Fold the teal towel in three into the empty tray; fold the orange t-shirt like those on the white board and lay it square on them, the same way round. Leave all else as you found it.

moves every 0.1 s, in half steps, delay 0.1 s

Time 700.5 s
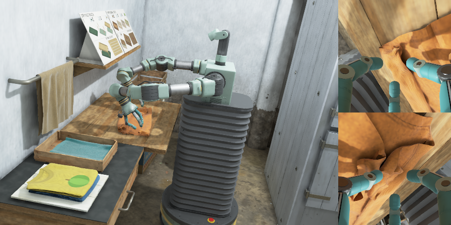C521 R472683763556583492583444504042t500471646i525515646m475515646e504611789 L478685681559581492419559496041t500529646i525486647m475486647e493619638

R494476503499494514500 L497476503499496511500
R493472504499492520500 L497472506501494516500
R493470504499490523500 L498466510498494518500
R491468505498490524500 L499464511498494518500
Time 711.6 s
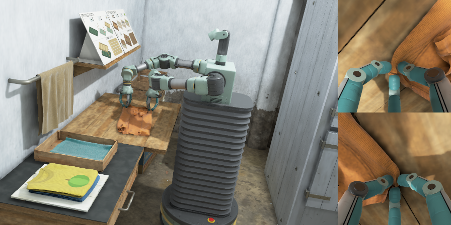C521 R447695783504600491460510591008t500490648i511506647m489507648e509612808 L491695781496599490462490408009t500513647i511494647m489493648e503628717

Rt500502499i494497500m506496499 L500500494t500494499i494503499m506504499
Ri494496499m507495499 Lt500499499i493504499m507505499
R503500497i497497498m507495498 Lm503503498
Rt500504498i495497497m504497497 Lt500492496i492505495m509507494
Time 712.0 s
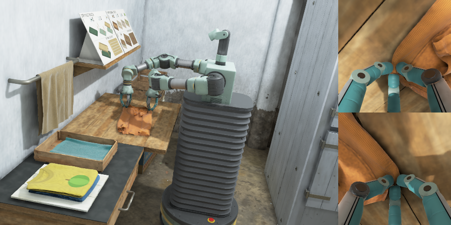C521 R447695782504600491460510591005t500490648i509506649m491506649e509612808 L490695780496599491462490408007t500512648i509495649m491493649e502628716

Rt500515493i483490489m516490489 Lt500481491i480511485m521513485
Rt500524486i472484479m527484478 Lt500473484i470517474m531519474
Rt500529480i465479469m533480469 Lt500471481i467519470m534521469
hold
Lm533521470
Rm532480470
R503498497 L503498497
R504492496500500503500 L503492494503500503500
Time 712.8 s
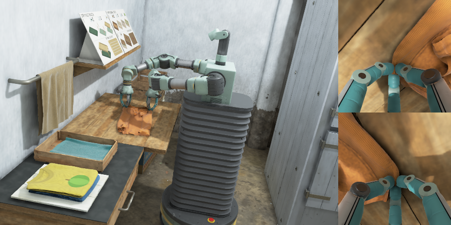C521 R447695782504600491460510591002t500492647i508506648m493506647e509612808 L490695780496599490462490408003t500509647i508495647m492494648e502628716

R503484494503500506500 L505486493503500506500
R503476492502500509500 L503478492504500510500t500473482
R505470490505500512500 L505472490504500513500
R506464489504502513500 L505466487505500514500
